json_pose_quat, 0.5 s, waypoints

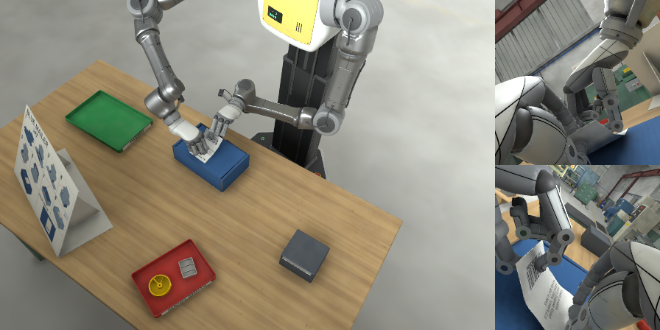R 564 -6 895, -2 27 -96, -5 96 27, 0, tips 19 46 123, 19 63 124, 6 47 81, -11 44 71. L 498 -4 911, 71 12 -70, -65 -27 -71, 0, tips 19 -45 122, 21 -56 122, 7 -48 67, -11 -47 60. Base. Camera 1148 687 2052, -46 -37 -81, -66 75 4
{"right": {"position": [0.564, -0.006, 0.895], "rotation": [0.007, 0.027, -0.990, -0.137], "gripper": 0.000, "thumb": [0.019, 0.046, 0.123], "index": [0.019, 0.063, 0.124], "middle": [0.006, 0.047, 0.081], "ring": [-0.011, 0.044, 0.071]}, "left": {"position": [0.498, -0.004, 0.911], "rotation": [0.278, -0.747, 0.539, -0.272], "gripper": 0.000, "thumb": [0.019, -0.045, 0.122], "index": [0.021, -0.056, 0.122], "middle": [0.007, -0.048, 0.067], "ring": [-0.011, -0.047, 0.060]}, "base": [0.000, 0.000, 0.000]}

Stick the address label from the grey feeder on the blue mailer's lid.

{"right": {"position": [0.563, -0.007, 0.876], "rotation": [0.005, 0.026, -0.990, -0.138], "index": [0.019, 0.061, 0.124]}, "left": {"position": [0.497, -0.005, 0.912], "thumb": [0.021, -0.061, 0.114], "index": [0.023, -0.041, 0.113], "middle": [0.007, -0.048, 0.068]}}
